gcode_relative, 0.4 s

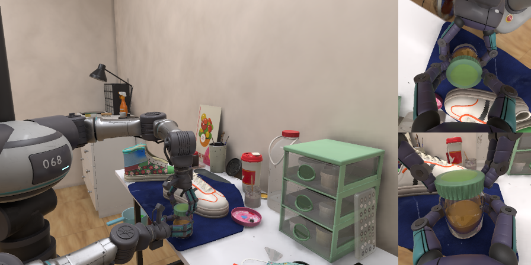R 390 117 38, 52 85 -10, 85 -52 0, 43, tips 0 -29 96, 8 26 96, -8 25 96. L 388 115 76, 0 0 -100, -93 36 -1, 39, tips 0 26 95, 8 -24 97, -8 -26 96. Camera 581 -461 388, -25 95 -18, 97 25 0

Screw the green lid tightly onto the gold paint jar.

T1 G91 G1 X0.0 Y0.0 Z0.0 A0.0 B0.0 C0.0 S26.0
T2 G91 G1 X-0.7 Y0.1 Z-0.1 A0.4 B0.0 C-4.6 S24.8
